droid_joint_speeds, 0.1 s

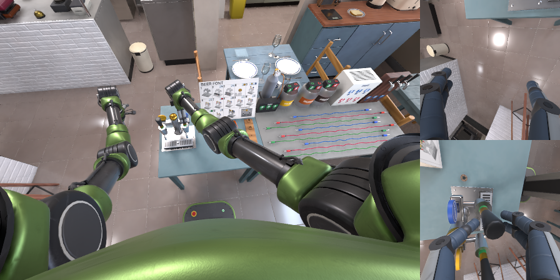R joints -30 48 37 -9 -62 -157, 648 102 1044, -26 -4 -96, -95 -16 27, 37, tips 0 -28 146, 12 26 146, -12 27 147. L joints 18 36 57 -13 -103 -16, 688 443 1044, 45 16 -88, -89 4 -45, 126, tips 0 75 145, 12 -74 147, -12 -74 147. Torso joints 831. Base. Head -6 63. Camera 99 -4 1816, 45 -5 -89, -10 -99 0

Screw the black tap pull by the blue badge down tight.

[0.00, 0.00, 0.00, 0.00, 0.00, 0.00, 0.70, 0.000, 0.000, 0.000, 0.000, 0.000, 0.000, 0.000, 0.000, 0.000, 0.00, 0.00, 0.00, 0.00, 0.00, 0.00, 0.00, 0.000, 0.000, 0.000, 0.000, 0.000, 0.000, 0.000, 0.000, 0.000, 0.000, 0.000, 0.000, 0.00, 0.00, 0.00]
